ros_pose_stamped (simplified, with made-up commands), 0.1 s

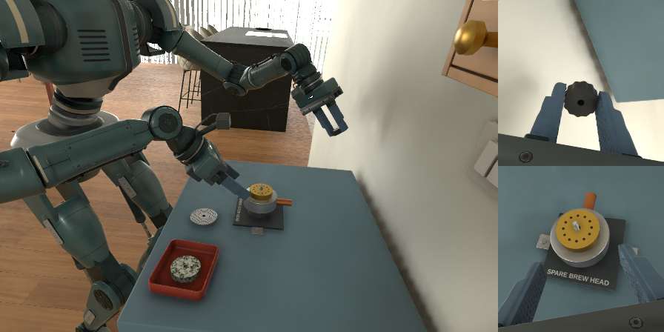R 483 -58 87, 55 47 -69, 66 -75 1, 74. L 636 212 157, 64 -1 -76, -71 38 -60, 31. Base. Camera 717 -585 431, -33 82 -46, 91 40 6
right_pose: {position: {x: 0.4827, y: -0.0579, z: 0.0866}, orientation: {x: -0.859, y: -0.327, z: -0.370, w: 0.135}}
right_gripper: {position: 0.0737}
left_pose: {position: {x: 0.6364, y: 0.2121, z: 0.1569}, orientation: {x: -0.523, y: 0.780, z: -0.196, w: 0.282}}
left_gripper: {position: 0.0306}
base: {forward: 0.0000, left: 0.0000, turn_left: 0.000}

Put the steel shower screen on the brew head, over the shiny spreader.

right_pose: {position: {x: 0.4476, y: -0.0889, z: 0.0836}, orientation: {x: -0.859, y: -0.327, z: -0.370, w: 0.135}}
left_pose: {position: {x: 0.6363, y: 0.2121, z: 0.1571}, orientation: {x: -0.523, y: 0.780, z: -0.196, w: 0.282}}
left_gripper: {position: 0.0256}
base: {forward: 0.0000, left: 0.0001, turn_left: 0.000}
